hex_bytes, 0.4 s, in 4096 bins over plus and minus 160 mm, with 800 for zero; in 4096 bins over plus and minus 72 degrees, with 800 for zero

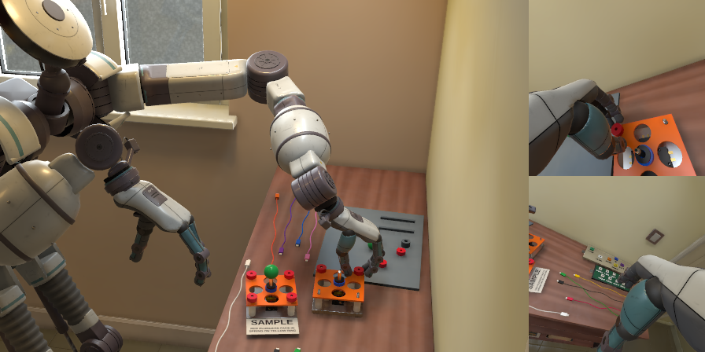R -170 740 1108, 0 100 0, 92 0 -40, 119, tips 21 -14 152, 30 130 154, 6 130 155. L 240 990 1463, 0 100 -1, -98 0 -18, 28, tips 21 -34 154, 34 -82 154, 9 -82 155. Base. Camera 1059, 0 45 89, 100 -1 0

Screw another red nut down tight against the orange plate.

8008008008008008000008008008008008008008008008008227FB7FA8007F5340C4B80D7FB7F6800800800800800800800800800
